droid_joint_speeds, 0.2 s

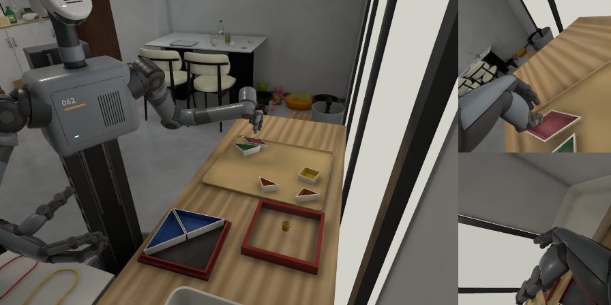R joints 8 35 11 101 -76 59 -125, 551 -195 373, 4 98 17, 92 3 -39, 96, tips 17 -13 122, 29 106 123, 6 107 125, -18 107 121. L joints -23 24 42 109 0 -98 76, 175 684 85, 3 -4 -100, 45 -89 5, 18, tips 17 -30 123, 25 -64 124, 6 -64 124, -13 -40 67. Torso joints 668. Base. Camera 1044 -256 766, -64 56 -54, 67 74 -2

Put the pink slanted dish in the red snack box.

[0.00, 0.00, 0.00, 0.00, 0.00, 0.00, 0.00, 0.00, 0.000, 0.000, 0.000, 0.000, 0.000, 0.000, 0.000, 0.000, 0.000, 0.000, 0.000, 0.000, -0.03, -0.08, 0.04, -0.06, -0.03, 0.06, 0.06, 0.82, 0.000, 0.000, 0.000, 0.000, 0.000, 0.000, 0.000, 0.000, 0.000, 0.000, 0.000, 0.000, 0.000, 0.000, 0.000, 0.00]
